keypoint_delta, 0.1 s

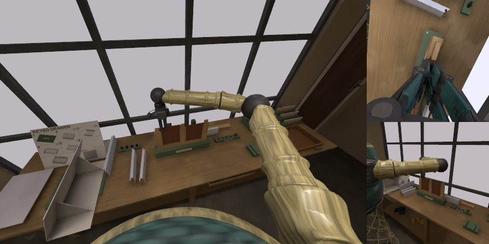R -135 561 601, 1 100 0, -25 0 97, 7. Base. Head -5 41. Camera 1674, 0 66 76, 100 0 0

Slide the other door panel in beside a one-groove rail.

R500512499499500507502500495 B500500500 E499500
